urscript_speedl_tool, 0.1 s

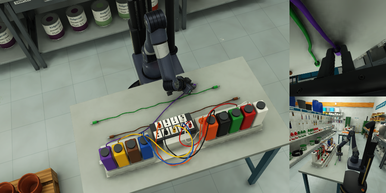R 142 1422 985, 57 71 42, -59 0 81, 15. Base. Camera 1443, -8 83 54, 100 10 0

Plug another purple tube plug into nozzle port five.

speedl(in_tool([-0.075, -0.019, -0.132, 0.03, 0.20, -0.15]), a=5)
rq_move(255)
set_base([0.000, 0.000, 0.00])
